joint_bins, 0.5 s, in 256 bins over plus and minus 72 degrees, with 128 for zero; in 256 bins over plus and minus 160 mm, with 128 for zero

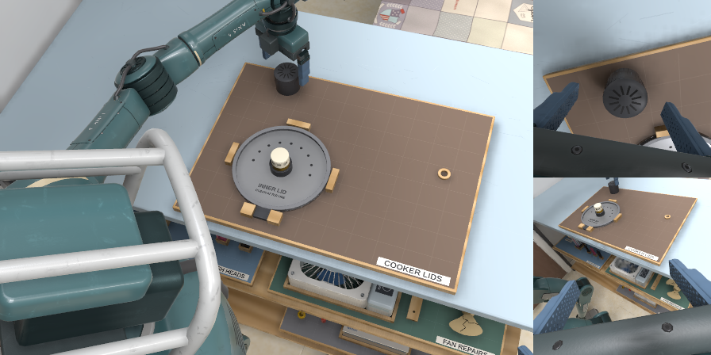R joints -29 54 60 128 -58 86 -42, 301 -320 253, 39 76 -52, 89 -45 1, 110. L joints 76 27 -61 41 -116 94 6, 627 327 80, 0 0 -100, -6 -100 0, 102. Torso joints 359. Base. Camera 56 -288 1013, 31 42 -85, 68 -72 -10

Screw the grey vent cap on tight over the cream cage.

128 128 128 128 128 128 128 255 125 128 128 129 128 125 129 138 128 128 128 128
